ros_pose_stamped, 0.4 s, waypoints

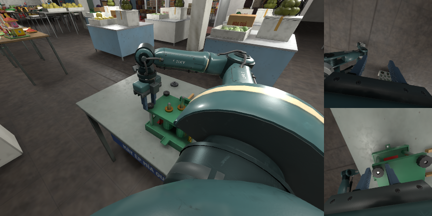R 366 -377 964, 0 0 -100, -5 -100 0, 41. L 299 381 1077, 0 1 -100, 100 2 0, 60. Base. Head -54 41. Camera 78 -68 1309, 44 -61 -66, -81 -58 0
right_pose: {position: {x: 0.3665, y: -0.3771, z: 0.9638}, orientation: {x: -1.000, y: 0.027, z: 0.001, w: 0.000}}
right_gripper: {position: 0.0405}
left_pose: {position: {x: 0.2989, y: 0.3809, z: 1.0767}, orientation: {x: -0.700, y: -0.714, z: -0.003, w: 0.006}}
left_gripper: {position: 0.0603}
base: {forward: 0.0000, left: 0.0000, turn_left: 0.000}
head: {pan: -0.949, tilt: 0.719}

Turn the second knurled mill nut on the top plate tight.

right_pose: {position: {x: 0.3615, y: -0.3770, z: 0.9638}, orientation: {x: -1.000, y: 0.028, z: 0.001, w: 0.000}}
left_pose: {position: {x: 0.2989, y: 0.3809, z: 1.0768}, orientation: {x: -0.700, y: -0.714, z: -0.003, w: 0.006}}
head: {pan: -0.948, tilt: 0.719}
